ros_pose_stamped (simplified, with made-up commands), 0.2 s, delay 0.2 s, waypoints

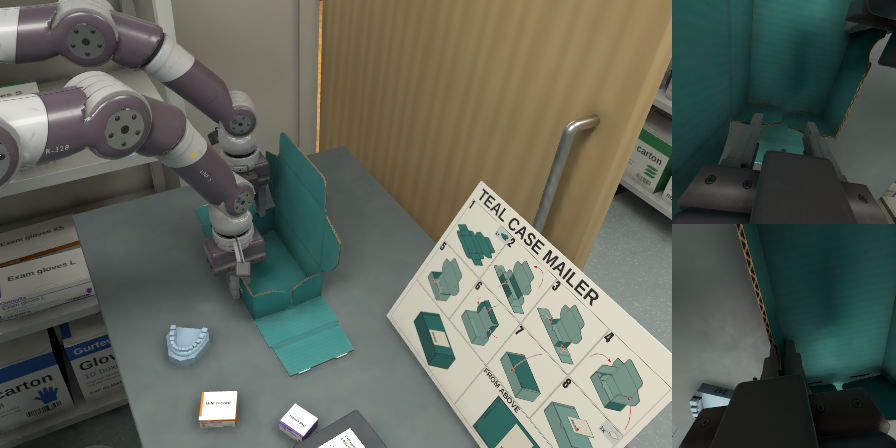R 500 -39 18, 1 0 -100, 100 0 1, 7. L 567 97 75, 1 1 -100, -100 -1 -1, 55. Base. Camera 266 -808 846, 38 67 -64, 89 -46 4
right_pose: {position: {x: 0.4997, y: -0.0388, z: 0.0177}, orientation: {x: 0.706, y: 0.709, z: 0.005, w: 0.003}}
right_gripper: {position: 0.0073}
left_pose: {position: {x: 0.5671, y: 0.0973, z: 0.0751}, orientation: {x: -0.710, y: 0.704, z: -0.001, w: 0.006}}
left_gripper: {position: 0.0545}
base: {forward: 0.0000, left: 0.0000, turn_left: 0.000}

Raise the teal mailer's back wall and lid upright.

right_pose: {position: {x: 0.4989, y: -0.0392, z: 0.0106}, orientation: {x: 0.710, y: 0.705, z: 0.001, w: 0.001}}
right_gripper: {position: 0.0059}
left_pose: {position: {x: 0.5644, y: 0.0969, z: 0.0663}, orientation: {x: -0.711, y: 0.703, z: 0.005, w: -0.001}}
left_gripper: {position: 0.0517}
base: {forward: -0.0001, left: 0.0001, turn_left: 0.000}
